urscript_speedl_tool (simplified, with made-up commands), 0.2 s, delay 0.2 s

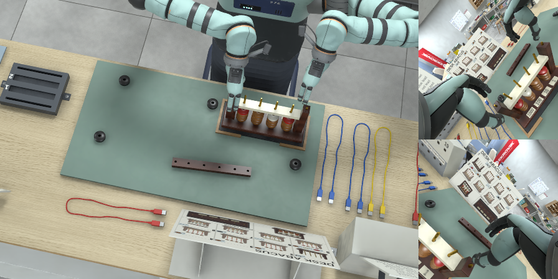R 118 1521 793, 1 100 -1, -18 0 -98, 49, tips 13 8 105, 18 70 105, 3 70 105. L 314 1503 812, 1 100 0, 35 0 94, 49, tips 13 -8 104, 18 -70 105, 3 -70 105. Base. Camera 2583, 3 92 40, 100 -3 0

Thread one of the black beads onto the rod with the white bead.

right: speedl(in_tool([-0.212, 0.056, 0.072, 0.00, 0.01, -0.04]), a=5)
right: rq_move(99)
right: set_thumb([0.000, 0.000, 0.000])
right: set_index([0.000, 0.000, 0.000])
right: set_middle([0.000, 0.000, 0.000])
left: speedl(in_tool([0.238, -0.034, 0.015, 0.02, 0.00, 0.03]), a=5)
left: rq_move(97)
left: set_thumb([0.000, 0.000, 0.000])
left: set_index([0.000, 0.000, 0.000])
left: set_middle([0.000, 0.000, 0.000])
set_base([0.000, 0.000, 0.00])
